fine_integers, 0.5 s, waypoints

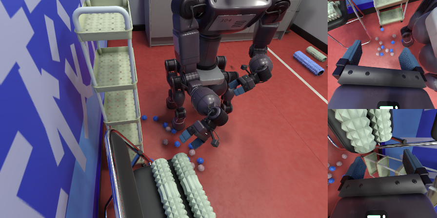R 697 -299 631, 22 -73 -65, 6 -65 76, 94. L 401 50 655, -1 -84 -55, -92 22 -32, 94. Camera 1141 -519 1349, -67 15 -73, 18 98 3
69706,-29863,63085,22772,1892,2251,9400,40126,5021,65457,13131,-19813,10627,9400

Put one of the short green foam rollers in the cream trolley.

82949,-28935,58718,27475,2127,1913,9400,40037,5004,65380,13133,-19791,10608,9400
